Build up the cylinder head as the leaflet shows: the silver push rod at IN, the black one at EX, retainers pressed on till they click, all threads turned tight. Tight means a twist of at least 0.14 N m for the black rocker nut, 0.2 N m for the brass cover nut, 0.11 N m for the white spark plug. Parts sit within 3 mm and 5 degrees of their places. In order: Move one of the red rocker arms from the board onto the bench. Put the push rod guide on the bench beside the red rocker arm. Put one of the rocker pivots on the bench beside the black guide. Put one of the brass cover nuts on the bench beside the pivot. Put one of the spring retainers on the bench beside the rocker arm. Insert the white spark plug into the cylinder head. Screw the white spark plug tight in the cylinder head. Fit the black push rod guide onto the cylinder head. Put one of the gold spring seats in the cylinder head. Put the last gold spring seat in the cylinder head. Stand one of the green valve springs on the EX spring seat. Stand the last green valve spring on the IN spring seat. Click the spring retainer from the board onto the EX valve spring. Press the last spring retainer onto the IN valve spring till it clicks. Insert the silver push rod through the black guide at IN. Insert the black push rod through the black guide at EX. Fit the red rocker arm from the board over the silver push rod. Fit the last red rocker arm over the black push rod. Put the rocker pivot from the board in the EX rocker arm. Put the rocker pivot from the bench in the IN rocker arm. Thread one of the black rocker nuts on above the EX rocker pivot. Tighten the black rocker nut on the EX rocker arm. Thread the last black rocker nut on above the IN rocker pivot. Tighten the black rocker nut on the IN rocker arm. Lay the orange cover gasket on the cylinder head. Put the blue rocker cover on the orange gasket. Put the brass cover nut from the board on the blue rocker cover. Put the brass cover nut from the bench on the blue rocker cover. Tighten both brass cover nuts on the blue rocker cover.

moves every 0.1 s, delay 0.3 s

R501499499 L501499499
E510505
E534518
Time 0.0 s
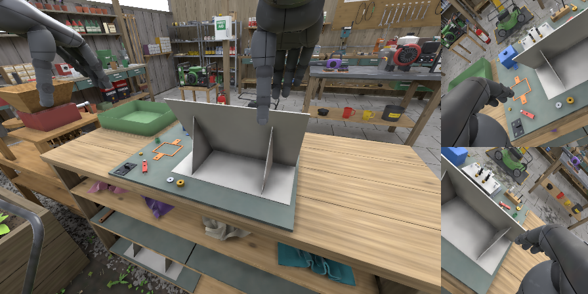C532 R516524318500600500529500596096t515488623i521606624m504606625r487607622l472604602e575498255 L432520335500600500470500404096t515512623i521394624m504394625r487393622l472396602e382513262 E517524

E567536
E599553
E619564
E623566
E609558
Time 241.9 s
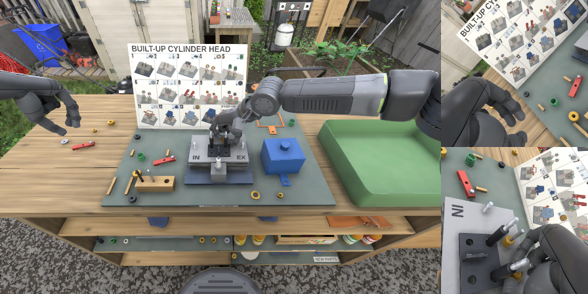C548 R503607354499600500418499557011t519529607i519564608m506545563r490543556l478541551e589540311 L416564323500600500475500403012t514467625i524440626m506440625r490460566l479461560e363545249 E500545

Rt499498500
Rl500500501
R500500504r500500501l501500501
R500496504
R500488503m500500502r500500502l500500502
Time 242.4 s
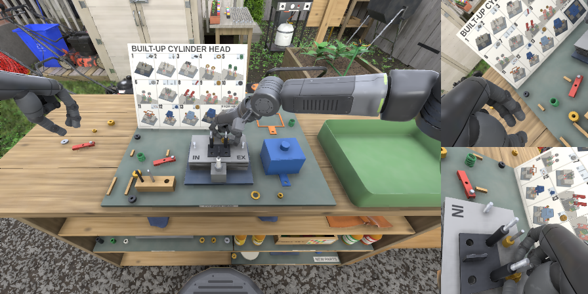C548 R503607354499600500418499557016t518526607i518568608m506544565r490542558l478541552e589540311 L416564323500600500475500403012t514467625i524440626m506440625r490460566l479461560e363545249 E500545

R500479503m500500505r500499504l500500503
R500470503i499500500m500500506r500499505l500499503
R499462503t499501499m500500506r500499504l500500503e508469487
R500462500499498500500r500499503l500500502
R502466497499494500500r500500502
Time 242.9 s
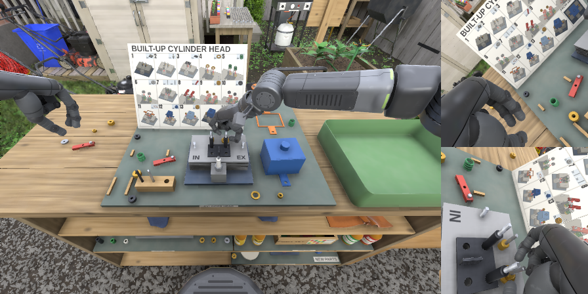C548 R503602354499600500418499557016t518525607i518569608m506544568r490542560l478541554e590538310 L416564323500600500475500403012t514467625i524440626m506440625r490460566l479461560e363545249 E500545

R507481489499486499500t499496500i499503499m500500501r500500502l501500501
R512497479500475499500t500496500
R517512470500466500500l500500501
R520521464499460500500i500501500l500499501e530521486
R521525461499457500500e525520487
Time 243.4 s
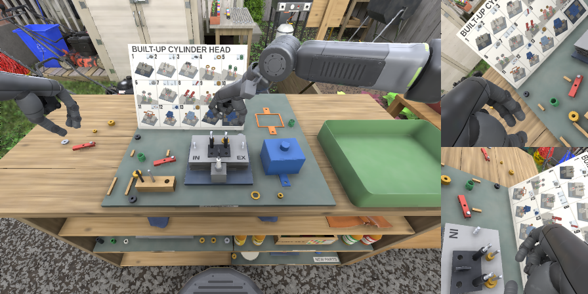C547 R505584350500600500410500544018t516524606i517570608m506544574r490540566l478540558e595535307 L416564323500600500475500403012t514467625i524440626m506440625r490460566l479461560e363545249 E500545

R521527460499456500500e521518488
R521528460500456500500l501500501e516516490
R520528460500456500500e512513492
R518530464499460499500
R514530473499469499500
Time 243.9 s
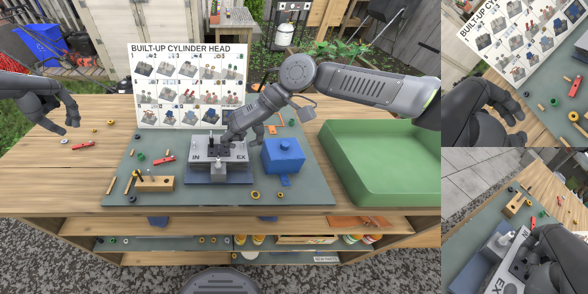C548 R516595329500600500404500472021t517522606i517572607m506544574r490540566l478539559e603548304 L416564323500600500475500403012t514467625i524440626m506440625r490460566l479461560e363545249 E500545

R510530482499479499500
R505528491499489500500
R501523498500496500500
R499516502
R499508503
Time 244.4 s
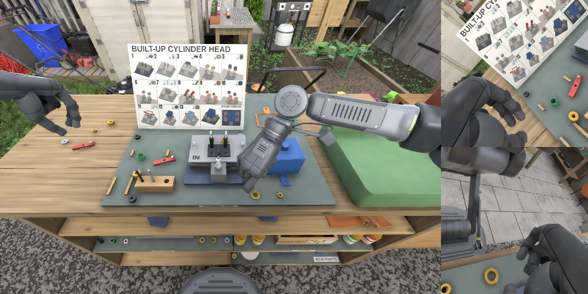C547 R524610313500600500434500425021t517522606i517572607m506544574r490540566l479540560e604557304 L416564323500600500475500403012t514467625i524440626m506440625r490460566l479461560e363545250 E500545

hold
hold
hold
hold
hold
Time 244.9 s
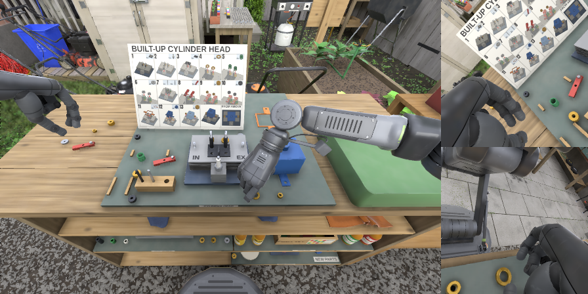C547 R524615313500600500436500424021t517522606i517572607m506544574r490540566l479540560e603559304 L416564323500600500475500403012t514467625i524440626m506440625r490460566l479461560e363545250 E500545

R499501503
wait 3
R499505502
R499508502
R499513502e507497495
R500516503e505498496
R500516503
R499514502
R499511502
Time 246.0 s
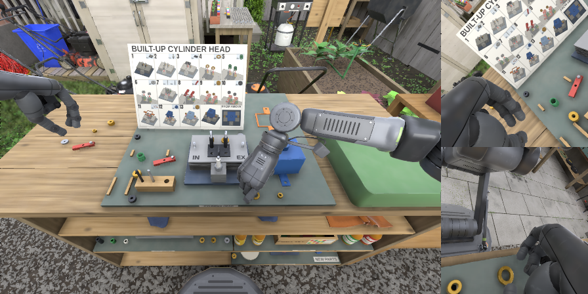C547 R524618313500600500436500424021t517522606i517572607m506544574r490540566l479540560e603560304 L416564323500600500475500403012t514467625i524440626m506440625r490460566l479461560e363545250 E500545

R500507502
R500505503
hold
Rt500502500i500498501
Rt500505500i500496501
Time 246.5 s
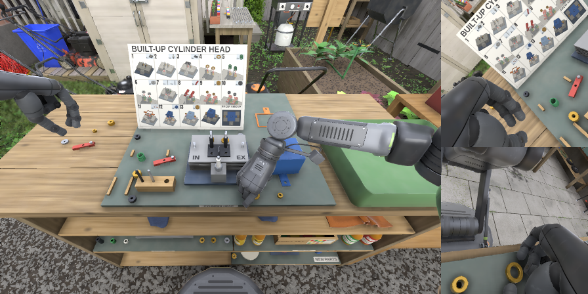C547 R524623313500600500435500424021t517522606i517572607m506544574r490540566l479540560e602562304 L416564323500600500475500403012t514467625i524440626m506440625r490460566l479461560e363545250 E500545

hold
Ri500496501
Ri500496501
Rt500502501i500496501
Rt500502501i500496501
Rt500503500i500496501
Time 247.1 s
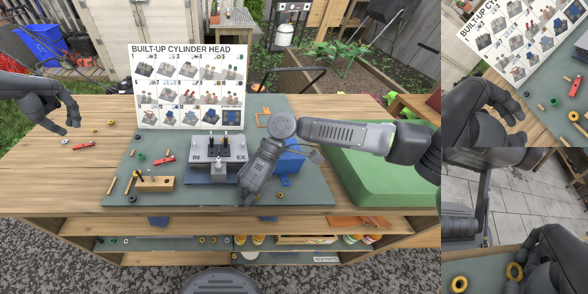C547 R524623313500600500435500424014t517526606i517567607m506544574r490540566l479540560e602562304 L416564323500600500475500403012t514467625i524440626m506440625r490460566l479461560e363545250 E500545

Ri500498499
Rt501511496i502491496m500500497r500500497l500500498
Rt501513494i502488494
R501502502t502514494i503486494m500500497r500500497l500500497
R501500502t502514494m500500497r500500497
